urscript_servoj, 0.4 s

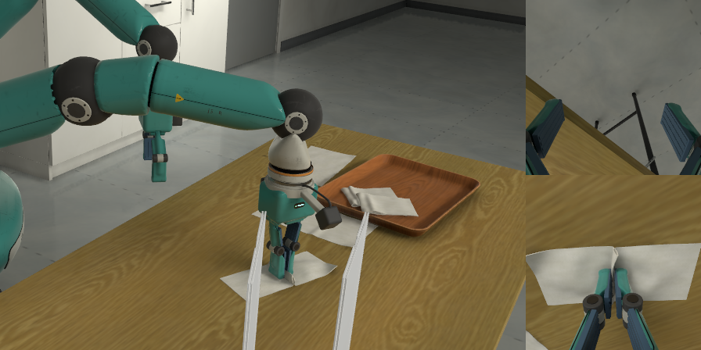R joints 20 51 41 -19 82 -128, 596 -449 748, 0 0 -100, -94 -34 0, 3. L joints -38 48 83 -18 63 48, 463 -87 756, 0 0 -100, 0 100 0, 96. Torso joints 328. Camera 267 -1329 1280, 29 88 -38, 96 -28 7
servoj([0.3420, 0.8878, 0.7080, -0.3325, 1.4310, -2.2318]) # right
rq_move(248) # right
servoj([-0.6642, 0.8417, 1.4456, -0.3073, 1.0953, 0.8394]) # left
rq_move(0) # left
set_torso([0.328])

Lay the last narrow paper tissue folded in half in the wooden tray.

servoj([0.3393, 0.8843, 0.7050, -0.3325, 1.4379, -2.2315]) # right
rq_move(241) # right
